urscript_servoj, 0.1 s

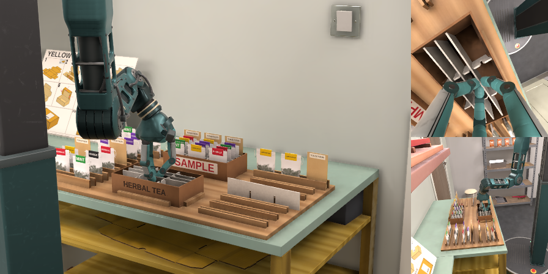R joints -44 2 100 -39 -100 -103, 339 162 62, -7 -3 -100, -74 67 3, 0, tips 0 -7 152, 9 5 153, -6 4 151. Torso joints 758. Base. Camera -599 -1185 614, 61 75 -27, 77 -64 -1
servoj([-0.7728, 0.0354, 1.7491, -0.6861, -1.7510, -1.7971])
rq_move(255)
set_thumb([0.000, -0.007, 0.152])
set_index([0.009, 0.005, 0.153])
set_middle([-0.006, 0.004, 0.151])
set_torso([0.758])
set_base([0.000, 0.000, 0.0000])

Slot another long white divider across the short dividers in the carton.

servoj([-0.7729, 0.0352, 1.7502, -0.6860, -1.7529, -1.7980])
rq_move(246)
set_thumb([0.000, 0.006, 0.144])
set_index([-0.013, -0.007, 0.139])
set_middle([0.010, -0.005, 0.139])
set_base([0.000, 0.000, 0.0001])
